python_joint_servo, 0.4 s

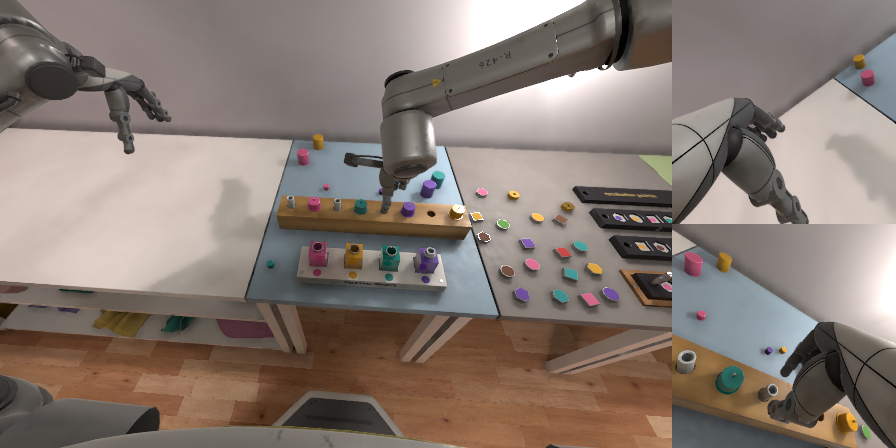R joints 108 45 -106 110 -114 67 -73, 583 -79 105, -1 0 -100, 98 -20 -1, 21, tips 14 25 134, 16 77 136, 7 47 80, -11 43 71. L joints 35 78 -14 118 68 -82 41, 609 441 234, 0 0 -100, -100 0 0, 104, tips 9 10 133, 25 -112 135, 6 -113 135, -11 -113 131. Torso joints 624. Base. Camera 132 8 538, 64 5 -77, 7 -100 0
right.servo_j([1.884, 0.784, -1.847, 1.916, -1.992, 1.165, -1.272])
right.gripper.move(0.021)
right.move_thumb(0.014, 0.025, 0.134)
right.move_index(0.016, 0.077, 0.136)
right.move_middle(0.007, 0.047, 0.080)
right.move_ring(-0.011, 0.043, 0.071)
left.servo_j([0.603, 1.366, -0.241, 2.064, 1.187, -1.438, 0.712])
left.gripper.move(0.104)
left.move_thumb(0.009, 0.010, 0.133)
left.move_index(0.025, -0.112, 0.135)
left.move_middle(0.006, -0.113, 0.135)
left.move_ring(-0.011, -0.113, 0.131)
torso.move(0.624)
base.move(0.000, 0.000, 0.000)

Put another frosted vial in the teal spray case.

right.servo_j([1.880, 0.781, -1.845, 1.915, -2.002, 1.162, -1.266])
right.move_middle(0.007, 0.047, 0.081)
